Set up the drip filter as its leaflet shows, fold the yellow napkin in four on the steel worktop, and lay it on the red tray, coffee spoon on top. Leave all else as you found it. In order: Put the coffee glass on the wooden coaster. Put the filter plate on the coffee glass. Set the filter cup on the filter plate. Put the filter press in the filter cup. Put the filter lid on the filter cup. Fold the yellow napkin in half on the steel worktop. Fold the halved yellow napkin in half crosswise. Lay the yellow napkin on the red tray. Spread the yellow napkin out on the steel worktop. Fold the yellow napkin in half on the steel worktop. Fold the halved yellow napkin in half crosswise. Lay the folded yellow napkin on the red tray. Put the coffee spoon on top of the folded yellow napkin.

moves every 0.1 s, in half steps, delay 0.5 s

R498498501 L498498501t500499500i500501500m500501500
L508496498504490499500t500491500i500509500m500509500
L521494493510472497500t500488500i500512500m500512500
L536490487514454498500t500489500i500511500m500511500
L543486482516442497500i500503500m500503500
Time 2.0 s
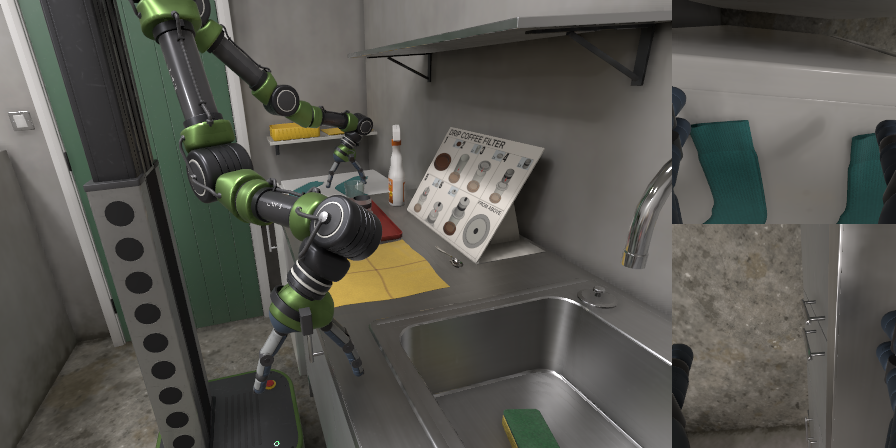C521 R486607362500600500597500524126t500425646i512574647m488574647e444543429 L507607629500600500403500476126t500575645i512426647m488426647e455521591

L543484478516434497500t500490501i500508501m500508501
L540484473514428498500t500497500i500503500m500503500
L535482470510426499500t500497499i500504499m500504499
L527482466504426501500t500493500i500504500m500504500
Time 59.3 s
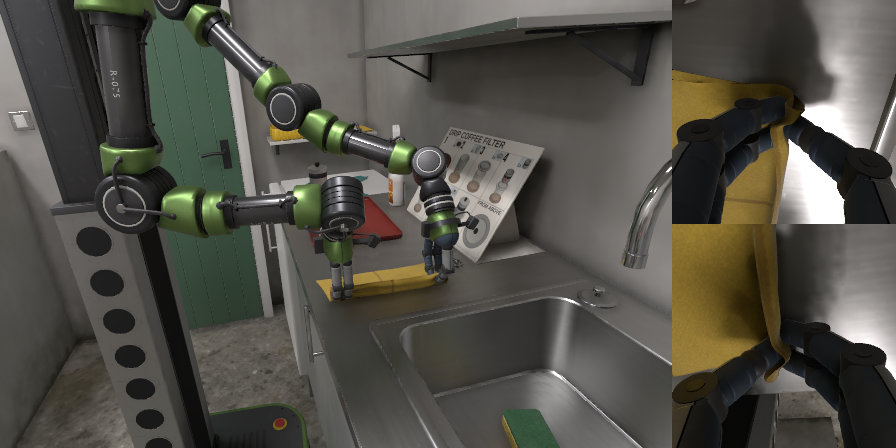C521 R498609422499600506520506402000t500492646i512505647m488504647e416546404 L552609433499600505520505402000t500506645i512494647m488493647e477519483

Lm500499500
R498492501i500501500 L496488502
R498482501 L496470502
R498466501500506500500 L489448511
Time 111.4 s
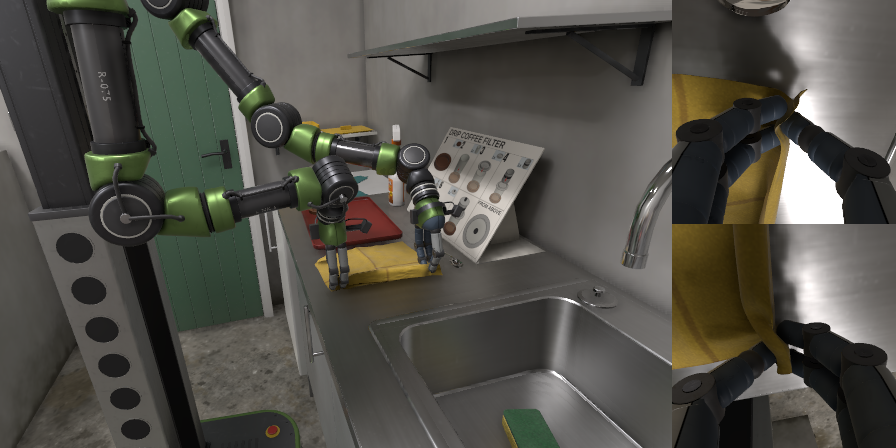C521 R497608430502599489523489403000t500491645i512504647m488503647e417547393 L551609443503599489524489403000t500506646i512493647m488494648e467528488

hold
hold
Rt500507497i500495497m500494497 Lt500490495i500507496m500507496
Rt500497499i500506499m500506499 Lt500503498i500497499m500496499
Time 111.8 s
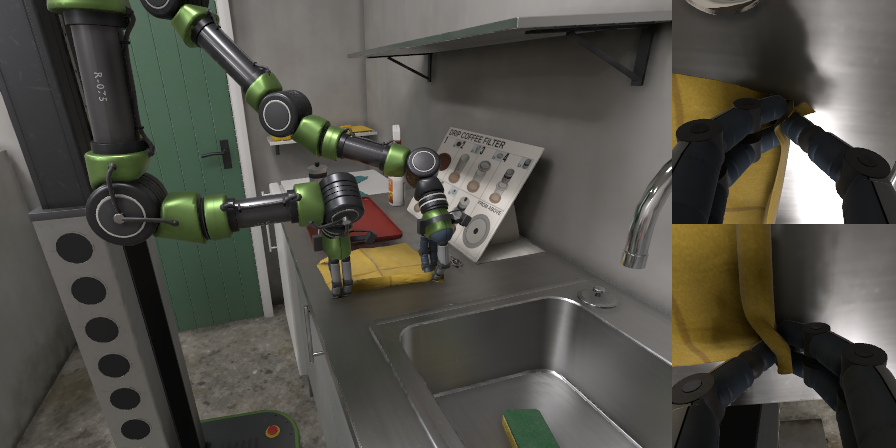C521 R498611427500600501524501403000t500491645i512504647m488503647e417547394 L552611440500600499524499403000t500506646i512493647m488494648e472522484

Rt500486500i500518500m500518500 Lt500516499i500485499m500484499
Rt500482501i500521500m500522500 Lt500521500i500481500m500480500
R498500501497500499500t500484501m500519500 Lt500519500i500483500m500480500
Rt500492500m500511500 Lt500513500
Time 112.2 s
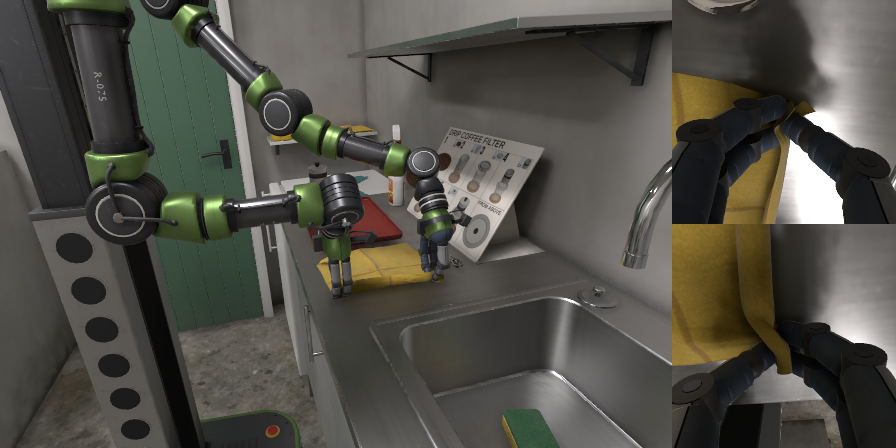C521 R498611427500600501523501403000t500491645i512504647m488503647e417547394 L552611440500600500524500403000t500506646i512493647m488494648e472522484

Rt500496500 Lt500508500i500495500m500496500
Rm500501500 Lt500503500i500497500
R499498503 Lt500499500i500499500
Lt500494499i500503500m500503500
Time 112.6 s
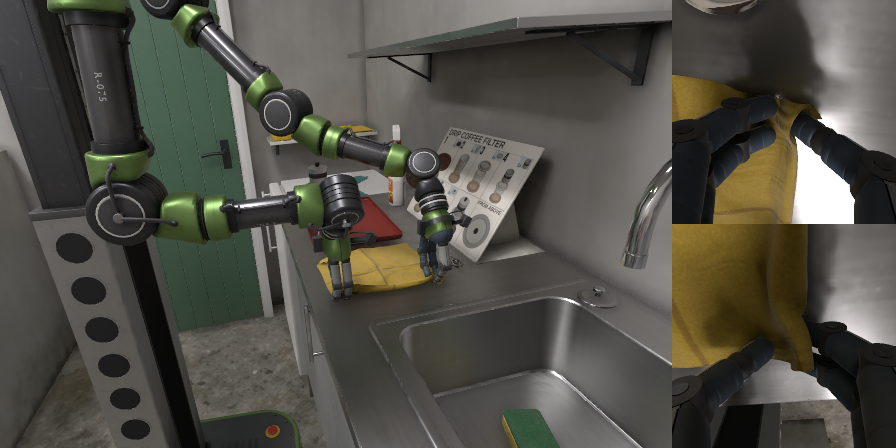C521 R497611427500600501523501403018t500481645i512517647m488516647e417547394 L552611440500600500524500403017t500517645i512483646m488484646e472522484

R499496503 L498488501t500490498i500507499m500506499
R498494501 L496468502t500490497i500508498m500507498
R498490501 L490442508500494500500
R496486502t500501500 L478418525500484500500t500506502i500495501m500496501
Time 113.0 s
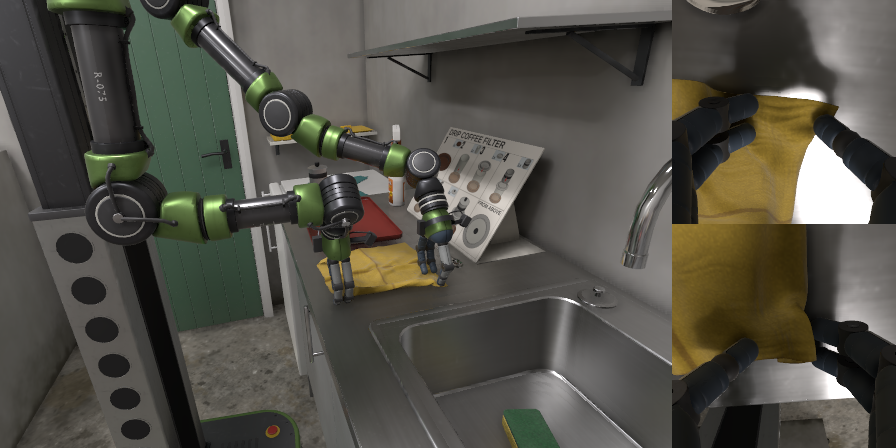C521 R497611427500600500523500403036t500473645i512526647m488526647e417547394 L552611440500600500524500403039t500530645i512474646m488473646e472522484

R496482502 L451420544500476500500
R496478502 L420440562500470500500
R498476501 L392468574500468500500
R497474499 L377486580500466500500
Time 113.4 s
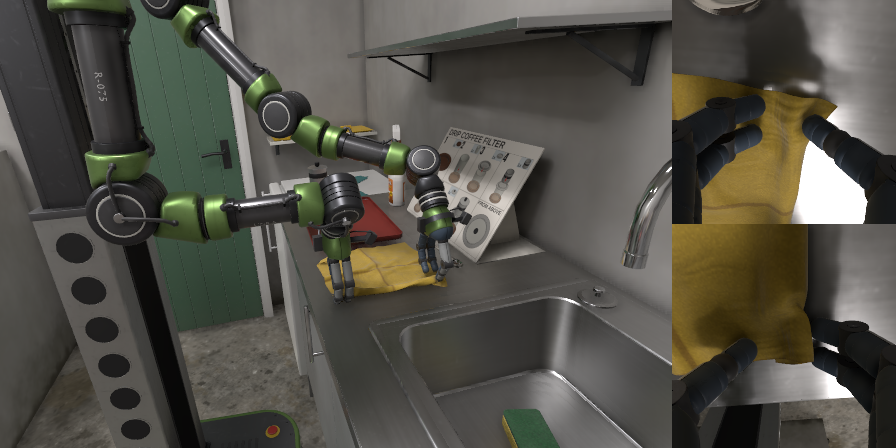C521 R498611427500600500523500403037t500472646i512526647m488526647e417547394 L552607440500600500524500403022t500519643i512481645m488479645e469525485

R499472498500502500500 L370496578500466500500
R498472496 L369502575501466502500
R500472494500504500500 L366506567501466502500
R501474491 L363510560501468502500
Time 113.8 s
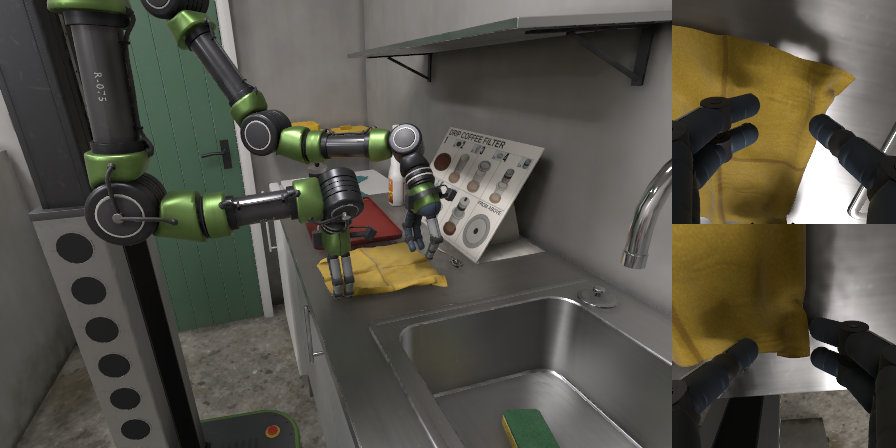C521 R497608427500600500523500403036t500473646i512526647m488526647e416547394 L544597447500600499536499407035t500527646i512475646m488474647e458534490

R501480491 L360514550500468500500
R502484488500502500500 L362518539500468500500
R502488488 L378520530500472500500
R502492488500502500500 L402518520501478502500
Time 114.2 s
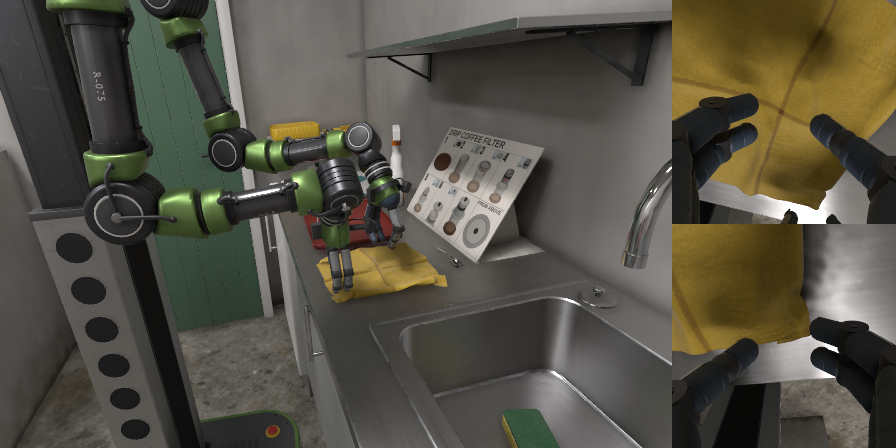C521 R497604427500600500523500403036t500473646i512526647m488526647e416547394 L523596459501600499553499415036t500527646i512474646m488474647e434545499

L434512513501486502500
hold
L484502503
hold
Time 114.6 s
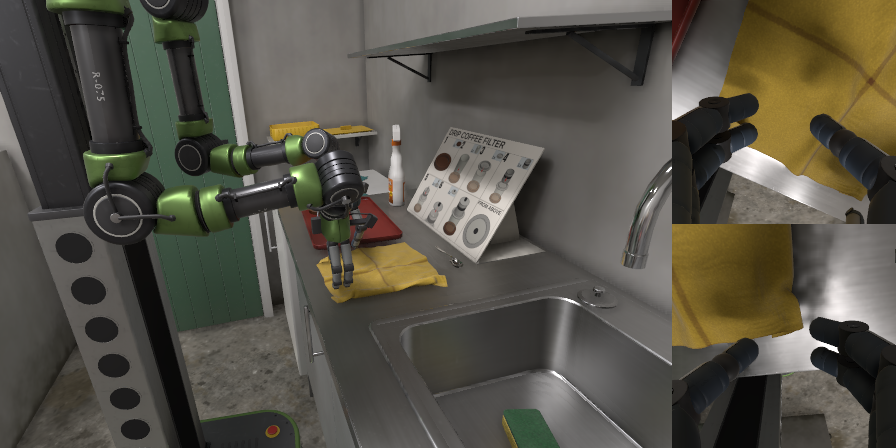C521 R498600425500600500521500402036t500473646i512526647m488526647e416547394 L499599468501600499569499428036t500527646i512474646m488474647e404547508

L497500499
L497500499
hold
hold
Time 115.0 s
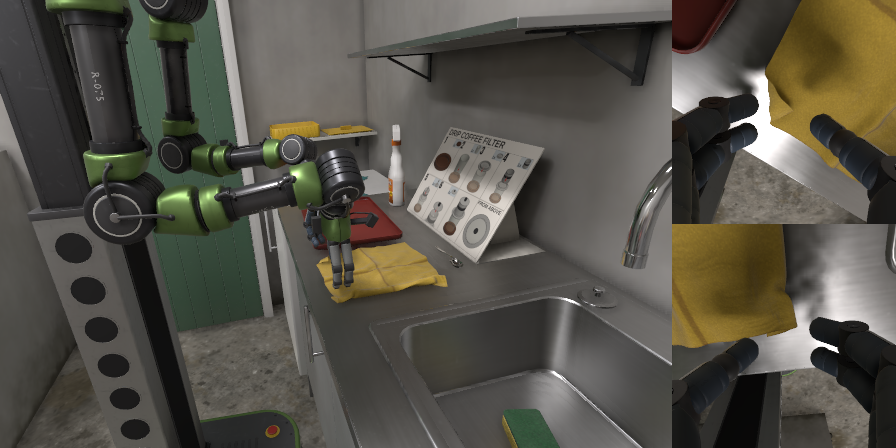C521 R498600424500600500520500402036t500473646i512526647m488526647e416547395 L490601469500600499574500432036t500527646i512474646m488474647e396546511

L495524493505496502500
L495546487508492508500
L495554487
L497546493504496505500
L493530499
L491514504
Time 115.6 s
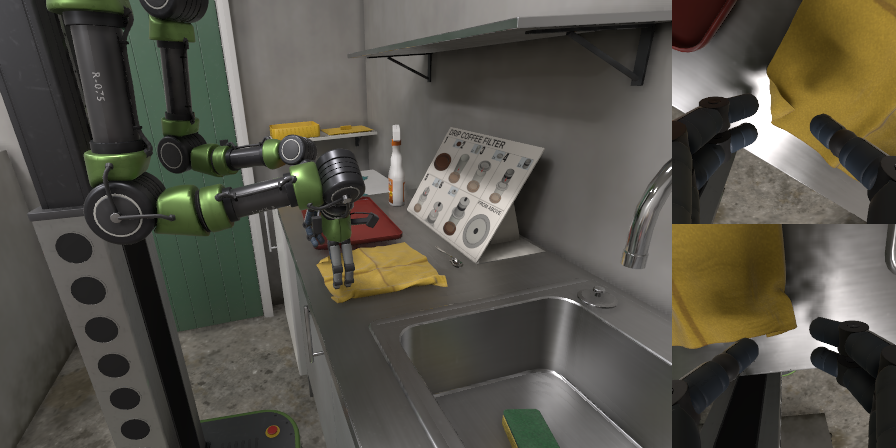C521 R498600424500600500520500402036t500473646i512526647m488526647e416547395 L490601469500600500574500432036t500527646i512474646m488474647e396546511

L488504507
L486500508
L486500508
L486498508
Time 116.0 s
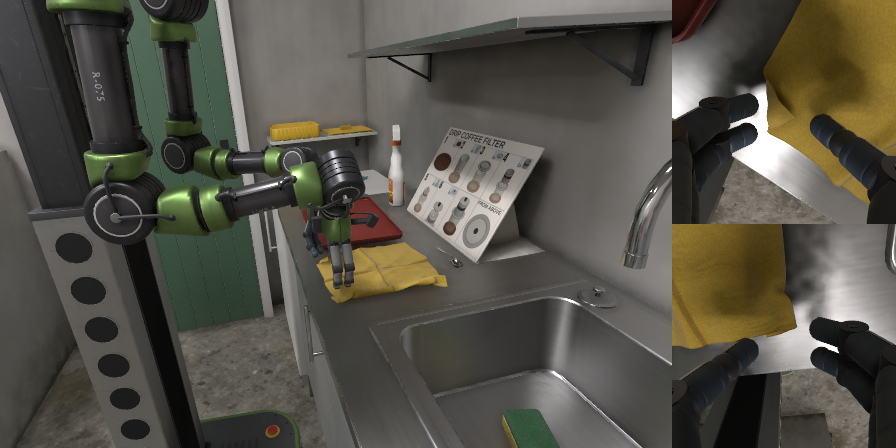C521 R498600424500600500520500402036t500473646i512526647m488526647e416547395 L490609468496600503576505435036t500527646i512474646m488474647e399547511

L487492510
L485486511
L480484515
L477486516
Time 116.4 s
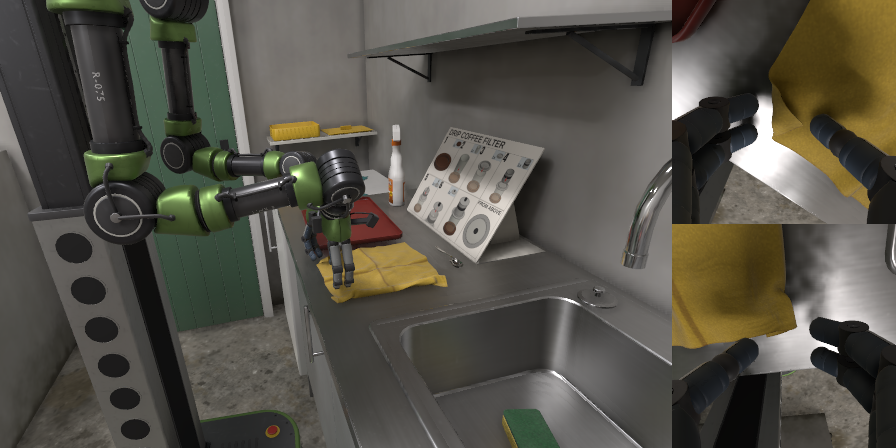C521 R498600424500600500520500402036t500473646i512526647m488526647e416547395 L488611469496600503576505435036t500527646i512474646m488474647e398546511

L475492517
L471498519
L472506521
L474510520
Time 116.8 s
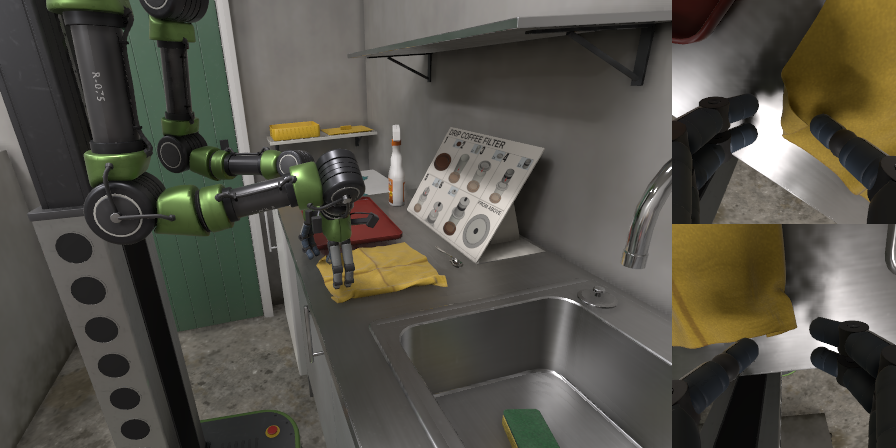C521 R498600424500600500520500402036t500473646i512526647m488526647e416547395 L486610470496600503576505435036t500527646i512474646m488474647e395546512

L482510514
L490506507
hold
hold
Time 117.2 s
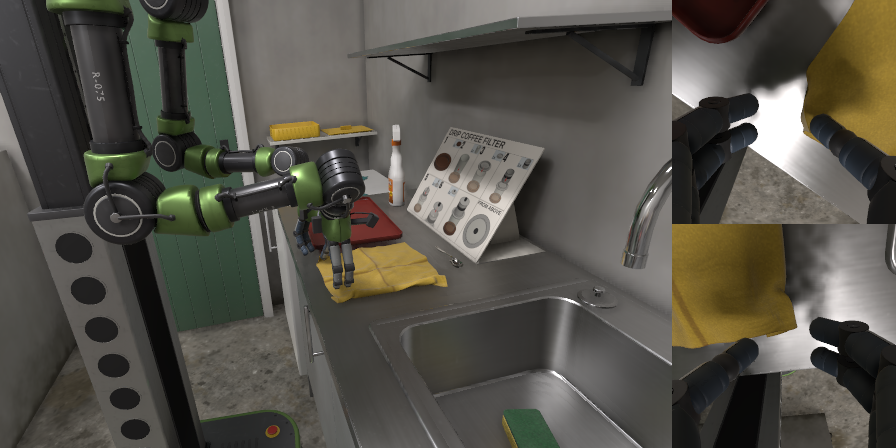C521 R498600424500600500520500402036t500473646i512526647m488526647e416547395 L483608473496600503576505435036t500527646i512474646m488474647e391545513

hold
L496502502
L494504502
L493506503
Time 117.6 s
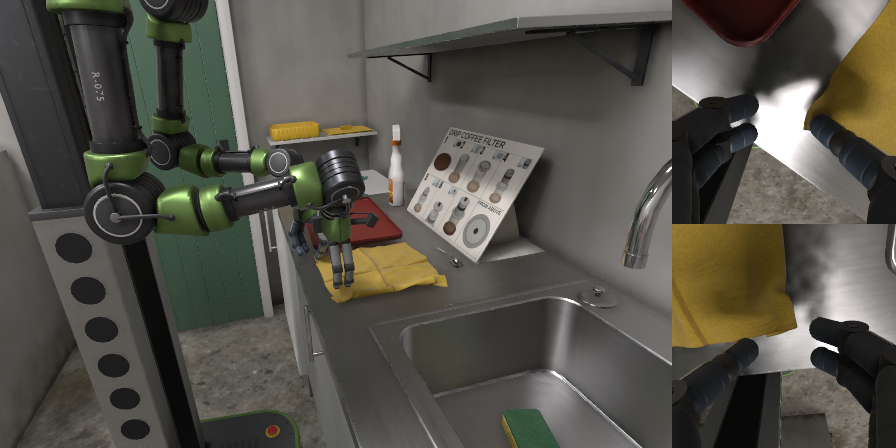C521 R498600424500600500520500402036t500473646i512526647m488526647e416547395 L480610475496600503576505435036t500527646i512474646m488474647e388544514

L494506502
L496506502
hold
hold
L496502502
